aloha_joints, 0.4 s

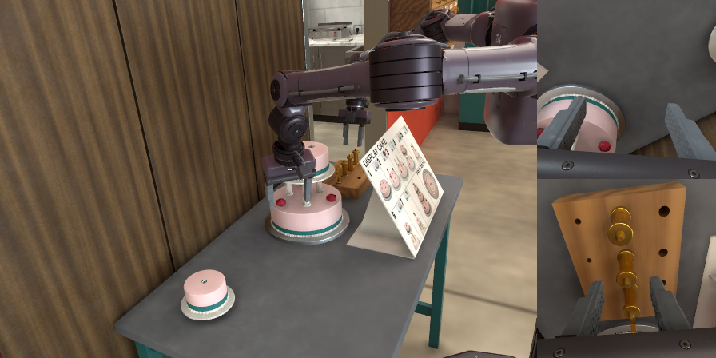R joints 92 64 -120 62 -60 28 17, 498 -502 143, 6 24 -97, -97 26 0, 44. L joints 99 39 -108 88 -63 10 80, 570 153 239, 13 -22 -97, 87 50 0, 77. Torso joints 839. Base. Camera 316 1022 696, 30 -86 -40, -95 -28 -10
[1.723, 0.687, -1.882, 1.535, -1.097, 0.172, 1.403, 0.70, 1.599, 1.123, -2.094, 1.080, -1.051, 0.483, 0.297, 0.40, 0.839, 0.000, 0.000, 0.000]

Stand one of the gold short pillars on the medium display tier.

[1.726, 0.686, -1.881, 1.533, -1.099, 0.174, 1.403, 0.70, 1.576, 1.102, -2.110, 1.092, -0.998, 0.485, 0.342, 0.40, 0.837, 0.000, 0.000, 0.000]
